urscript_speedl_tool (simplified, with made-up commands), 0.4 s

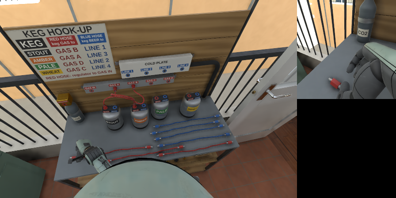R -445 907 292, -53 83 -19, -34 0 94, 14, tips 22 33 128, 23 80 130, 8 53 90, -13 48 80. Base. Camera 953, 0 78 63, 100 0 0

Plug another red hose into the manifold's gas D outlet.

speedl(in_tool([0.015, 0.003, 0.069, -0.14, 0.00, 0.19]), a=5)
rq_move(223)
set_thumb([0.000, 0.000, 0.000])
set_index([0.000, 0.000, 0.000])
set_middle([0.000, 0.000, 0.000])
set_ring([0.000, 0.000, 0.000])
set_base([0.000, 0.000, 0.000])
